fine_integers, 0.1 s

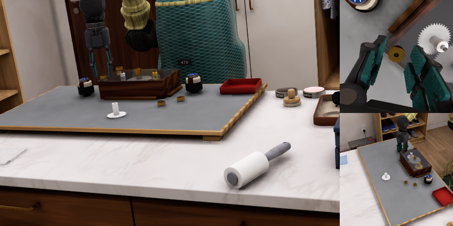R 732 -157 129, 1 -1 -100, -33 94 -1, 39. Camera 2530 615 540, -91 -28 -29, -25 96 -13
73184,-15718,12942,-5267,30920,-103,3905

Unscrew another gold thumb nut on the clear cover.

73198,-15751,12516,-5271,30907,-116,3905
